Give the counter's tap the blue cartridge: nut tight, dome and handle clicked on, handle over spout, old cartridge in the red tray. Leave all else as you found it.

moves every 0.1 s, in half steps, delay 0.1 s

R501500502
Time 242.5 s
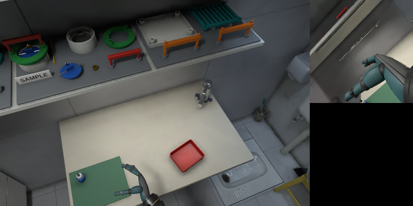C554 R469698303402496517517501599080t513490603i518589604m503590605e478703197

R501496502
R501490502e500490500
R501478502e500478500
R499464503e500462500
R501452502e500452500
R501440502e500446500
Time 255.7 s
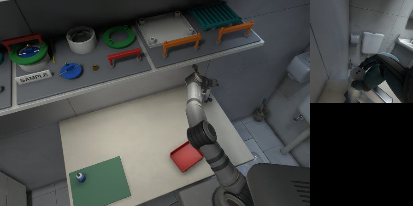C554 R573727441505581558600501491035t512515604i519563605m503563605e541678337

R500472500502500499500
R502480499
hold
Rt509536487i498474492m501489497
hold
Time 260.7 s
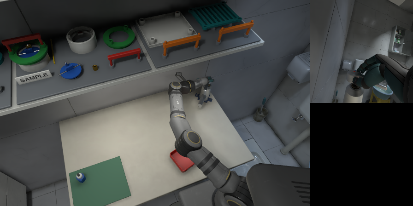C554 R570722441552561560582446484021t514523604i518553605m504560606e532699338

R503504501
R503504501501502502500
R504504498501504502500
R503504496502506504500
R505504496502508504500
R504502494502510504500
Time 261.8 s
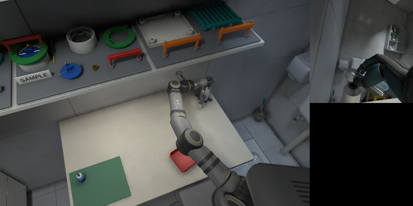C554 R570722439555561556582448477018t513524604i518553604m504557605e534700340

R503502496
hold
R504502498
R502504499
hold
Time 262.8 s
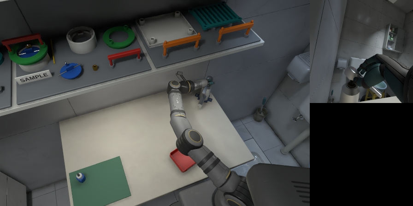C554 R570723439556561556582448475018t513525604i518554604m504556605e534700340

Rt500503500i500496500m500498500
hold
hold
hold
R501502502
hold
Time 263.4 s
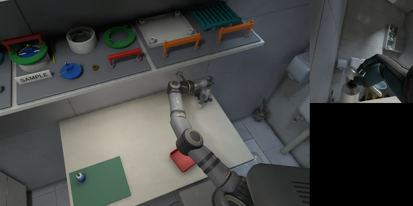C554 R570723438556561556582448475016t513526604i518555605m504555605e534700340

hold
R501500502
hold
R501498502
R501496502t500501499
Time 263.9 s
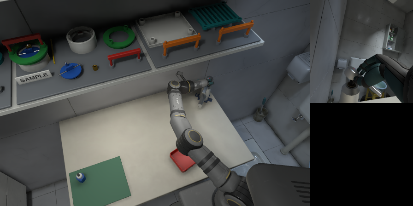C554 R570723438556561556582448475015t513526604i518554605m504555605e534700340

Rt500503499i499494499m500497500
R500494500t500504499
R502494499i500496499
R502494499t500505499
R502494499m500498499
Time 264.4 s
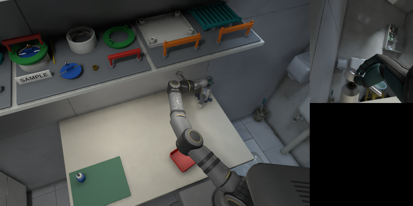C554 R570722438556562556582448475011t513527603i518550605m504553605e534699340

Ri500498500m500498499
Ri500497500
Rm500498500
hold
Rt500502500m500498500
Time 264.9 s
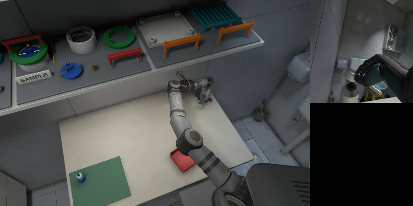C554 R570721438556562556582448475006t513530603i518547605m504551605e533699339

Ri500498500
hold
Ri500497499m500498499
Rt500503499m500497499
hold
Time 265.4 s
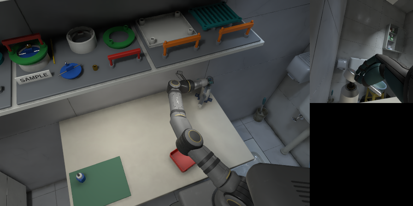C554 R570721438556562556582448475004t513531603i518546604m504550605e533699339

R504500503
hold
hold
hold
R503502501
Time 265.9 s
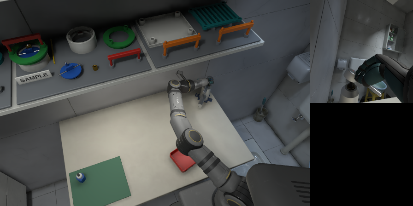C554 R570721438556562556582448475003t514531603i518545604m504549605e534699340

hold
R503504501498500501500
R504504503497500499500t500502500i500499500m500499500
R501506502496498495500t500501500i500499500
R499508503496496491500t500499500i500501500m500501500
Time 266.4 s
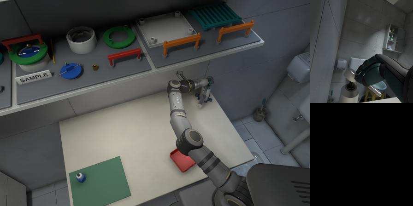C554 R570721438556562555582448475003t514532603i518546604m504549605e534699340

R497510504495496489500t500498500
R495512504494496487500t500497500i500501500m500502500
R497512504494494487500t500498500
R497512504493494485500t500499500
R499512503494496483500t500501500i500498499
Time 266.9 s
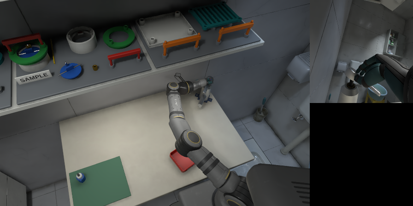C554 R569722438559559555578441479009t514529603i518549605m504552605e533701339

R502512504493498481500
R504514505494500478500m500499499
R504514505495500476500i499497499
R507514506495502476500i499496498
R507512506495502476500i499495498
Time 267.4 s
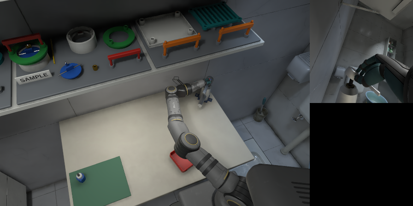C554 R569723438567552554569430482008t514530603i519551605m504552605e532705339

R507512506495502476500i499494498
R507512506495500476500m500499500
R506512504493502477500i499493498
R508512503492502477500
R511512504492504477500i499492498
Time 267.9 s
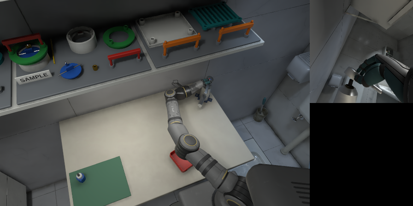C554 R569723438575541552556419484008t514530603i518550604m504551604e533711340

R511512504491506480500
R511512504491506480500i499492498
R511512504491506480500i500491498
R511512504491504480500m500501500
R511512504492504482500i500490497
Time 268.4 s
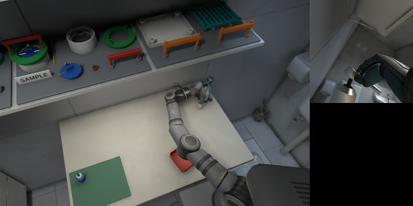C554 R571724438582532547543411486008t514530603i518551605m504551604e535716342

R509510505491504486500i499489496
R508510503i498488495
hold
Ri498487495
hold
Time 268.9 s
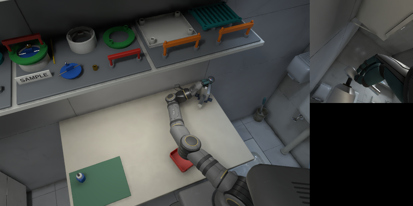C554 R572724438585528544536407489009t514530603i518551605m504552604e536718343

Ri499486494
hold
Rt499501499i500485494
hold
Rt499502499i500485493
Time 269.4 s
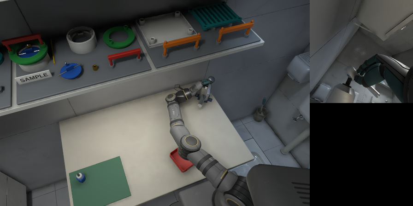C554 R572724438585527544536407489009t514529603i517550605m504552604e536718343

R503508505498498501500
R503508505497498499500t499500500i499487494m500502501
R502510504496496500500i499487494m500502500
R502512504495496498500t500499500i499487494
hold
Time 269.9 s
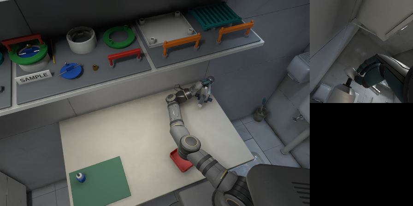C554 R572724438585527545535407489010t513529603i518550604m504553605e536718342

R504510503495496498500
R505510502492494497500
R507510501489492494500t501500500
R507510501488492493500
R510510502485490492500
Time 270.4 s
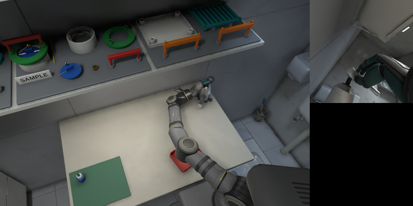C554 R572724438584526547532406494011t513528603i518550604m504554604e533718340

R510510502485490492500
R509510500486490493500i499486494
R508510503489490494500
R506510504492490497500t499500500
R504510505495492498500
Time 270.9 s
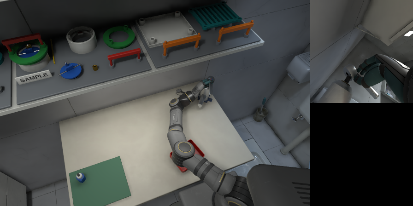C554 R573724437583525550527404503011t514528603i519550604m504554604e529718335

R504510505495492498500
R504510505495492498500i498485494
R504510505496490500500
R504510505497490499500
R504508505497492499500
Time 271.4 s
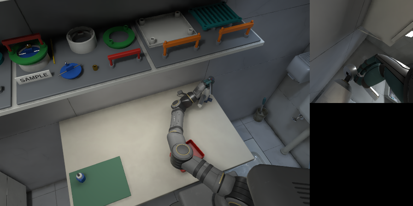C554 R574724437580525554526404506012t514527603i518550604m504554604e527718333

R503508505497494499500t500501500
hold
Rt500502500
hold
hold
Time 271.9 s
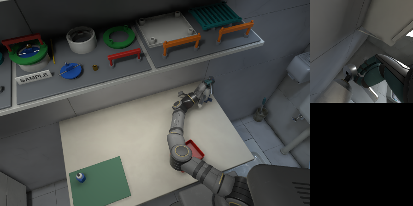C554 R575724438579525556525403507012t514527603i517550604m504554604e526719332

Rt499497501i500498500m500498501
Ri500502501m500497501
Ri500502501m500496501
Ri501500500m500495500
Rt500499500i500499499m499494499
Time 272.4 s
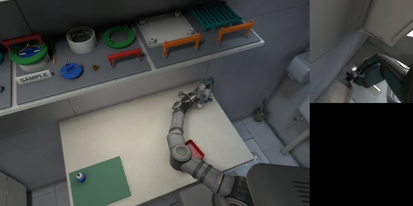C554 R574725438579525556525403508015t513525604i517555606m504550606e526719332

Ri500498499m499494499
R501502502t500503499i500496499m500499499
Rt501509498i500492498m501499499
Rt501514496i500489497m501497498
Rt501513496i500488497m500496498
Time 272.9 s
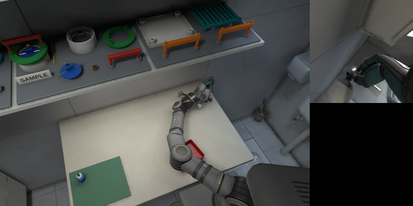C554 R575725438579525556525403508009t513529603i518554605m504547605e526719332

hold
Rm500496498
Ri499488496
R501502502
hold
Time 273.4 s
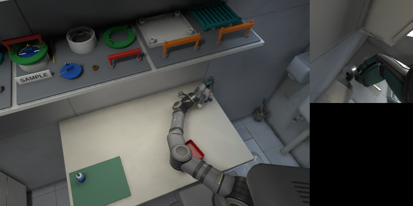C554 R575724438579525556525403508005t513532603i518553606m503546605e526719332

hold
R501500502
hold
hold
hold
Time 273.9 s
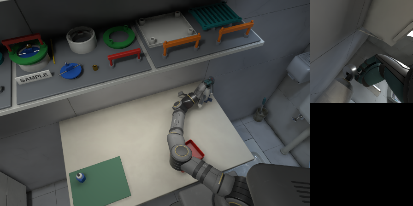C554 R575724438579525556525403508005t513532603i518553605m504546604e526719332

R501500502
hold
R503498501
hold
R502496499
Rt501506498i499492497m500499499
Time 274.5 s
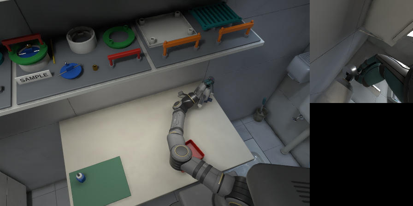C554 R575724438579525556525404508005t513531603i518552605m504546604e526719332

R502496499t501505499i499493498m500499500
Ri500494498
Rt501507498i500496499m500497499
hold
hold
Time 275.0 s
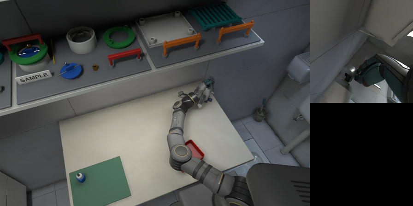C554 R575724438579525556525404508004t513531603i517550604m503546605e526719331

Ri500496499
R503496501
R503494501
R503492501
R502492499
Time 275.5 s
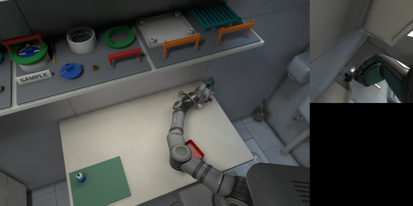C554 R575723438579525556525404508004t513531603i517549605m503546605e526718331

R502490499
R504492498
R504492498
R504494498
R502494499t501510497i500495499m500497499
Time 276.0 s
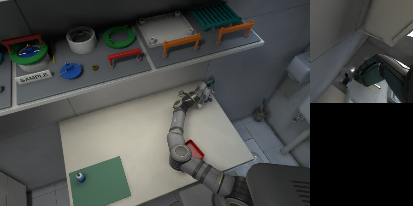C554 R575722438579525556525404508004t513531603i517549605m503546605e525718331

Rt501511496i500494498m500496499
Rt501512496i500493498
Rm501495498
Rt501513496i499493498
Rt501513495m501494498
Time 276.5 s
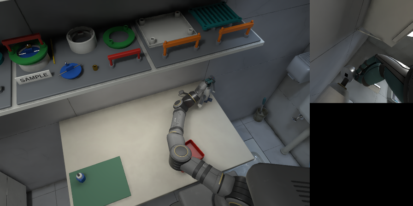C554 R575721438579525556525404508003t513531603i518549605m503545605e525717331

Rt501514495i499492498
R503498501
R503486501
R500476500
R488470493496498502500
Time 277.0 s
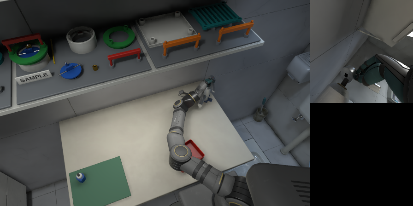C554 R575721438579525556525404508003t513531604i517549606m504545606e525717331

R470472483492496502500
R452478472486494504500
R439488464484494503500
R430496458480492505500
R421502453478492506500
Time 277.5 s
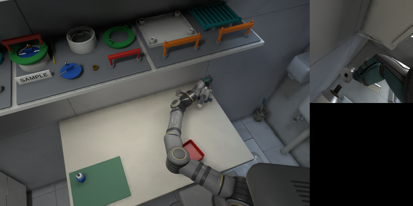C554 R569717434577530557526405514003t513532604i517549606m504545606e521712325

R415506451477490507500
R413510450477490507500
R413514450476490505500
R412520448476490505500
R413526450474490506500
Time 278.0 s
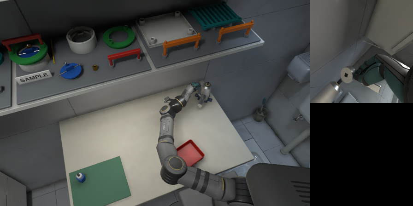C554 R553718425572541556528409530002t513532604i517548606m504545606e516704313

R413528450475490507500
R414532452475490507500
R416534453475490507500t500513495i500493497m500493496
R417538455476490505500
R420542456476490505500
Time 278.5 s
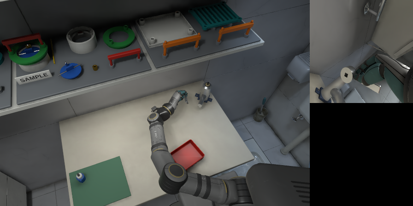C554 R535724416566553553529416546002t513532604i517548606m504545606e515698303

R425544458477490507500
R429546460478492506500
R437548463480492505500
R443552467482492504500
R457556474486494504500
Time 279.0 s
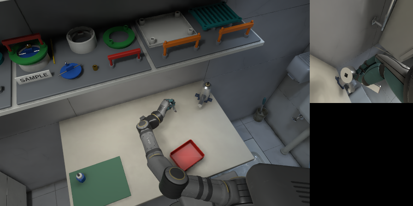C554 R520733407561563548528425560002t513532604i517548605m504545606e515695299

R470558483490496502500
R485556492495498503500
R492550497
R497538499
R500526500
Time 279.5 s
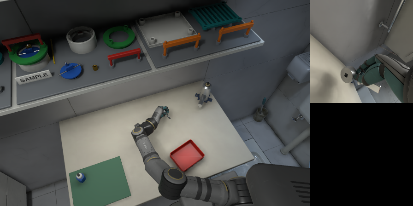C554 R514744404559567546528430566002t513532604i517548605m504545606e514699300

hold
R503506501
hold
hold
hold
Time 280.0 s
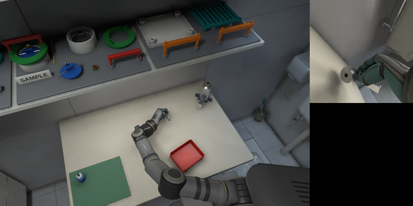C554 R514748403558567546528430566002t513532604i517548605m504545606e514701300

Rt499513495i500494498
hold
hold
R501504502
R501510502
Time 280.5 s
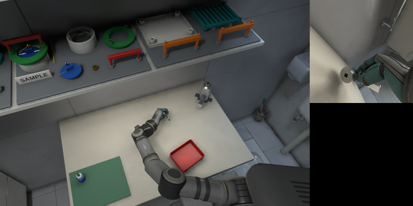C554 R514748403558567546528430566002t513532604i518548605m504545606e514701300

R501514502
R502514499
R498514496
R493514494
R488512493
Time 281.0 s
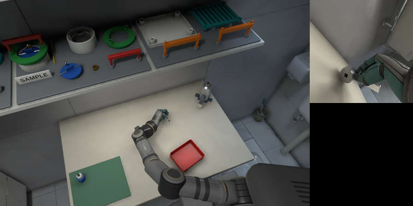C554 R513750403558567546528430566002t513532604i518548605m504545606e514702300

R486512493
R486514493
R489514494
R489514494
R487516495
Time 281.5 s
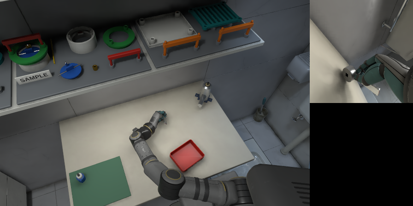C554 R511752402558566547528430565003t514531604i518550606m504545605e514704300

R487516495
R489516494
hold
R497512499t500514495i500489496m500494498
hold
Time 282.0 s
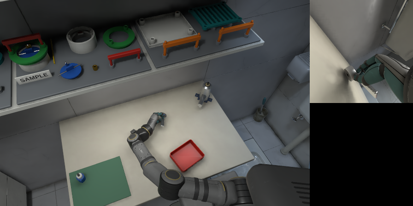C554 R508753400559566547528429565005t514530604i518550606m504545605e514705301

hold
hold
R503504501t500515494m500495497
R503502501t499508497i499496498m500501499
R503500501t499494499i500508500m500513500
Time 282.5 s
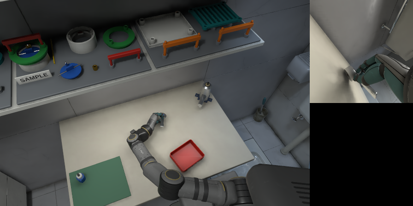C554 R508753400558566547528429565006t514529605i518549605m504545605e514705301

Rt498485500i500516500m500520500
R499498498t498482500i500517500m500519500
R496498497i500511500
Rt500494500
hold
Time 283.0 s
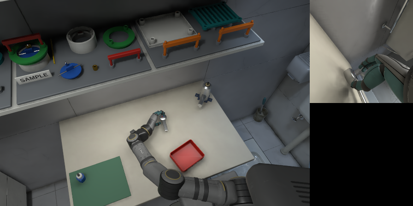C554 R507753400558567546528430566041t512512604i518567605m504566605e514705301

Rt501500500
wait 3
R488480493
R482460486502502504500t500497500i500503500m500503500
R505442496506508517500t500492500i500508500m500508500
R543438513513518533500t500487500i500513500m500513500
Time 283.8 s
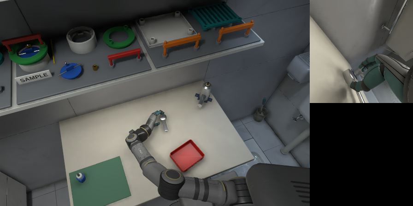C554 R506751399558567546528430566043t513511604i518568605m504567605e514704300

R587442535520526548500
R615452548525532554500
R630460556527534558500t500497500
R635464558528534560500
R638466559527534562500
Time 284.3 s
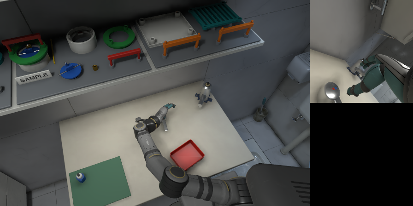C554 R520741404545576547557435550069t513498604i518580605m504580605e516694301

R637466557528534564500
R638466559527536562500
R637468557529536562500
R637468557529536562500
R636468556528534560500
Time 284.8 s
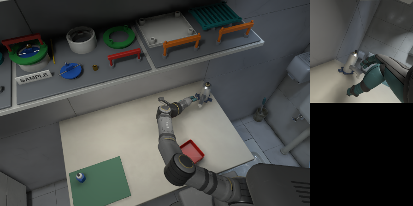C554 R545735416523581554588459523070t513498605i518580605m504580605e521684308

R626470552526530556500
R612474545523526549500
R585480535518520538500
R560486525513516527500
R536492516508510516500
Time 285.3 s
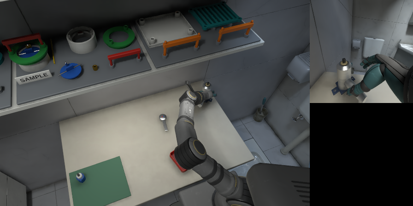C554 R568730425506576564600492500070t513498605i518580605m504580605e530675319

R520494510504506509500
R511498506
hold
hold
hold
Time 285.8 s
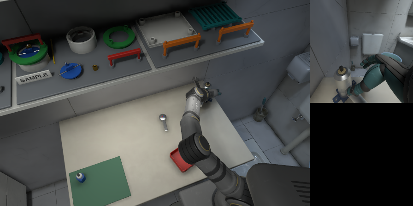C554 R572729428504574567600500495070t513498605i518580605m504580605e532673321

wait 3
R502512523
R504524542501500502500
R506532559
R505534562t500502500i500497500m500497500
R504532556t500505500m500498500
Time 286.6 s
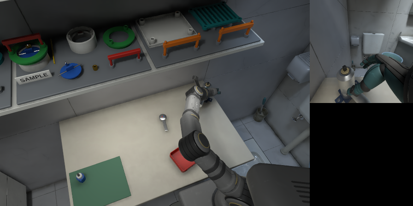C554 R573731432504574567600500495070t513498605i518580605m504580605e533676326

R503528549t501521500i499487501m500493500
R503520534t500503500i500498500m500498500
Rt500496499i500502499m500501500
Rt500491499i500506499
Rt500501500i500498500m500497500
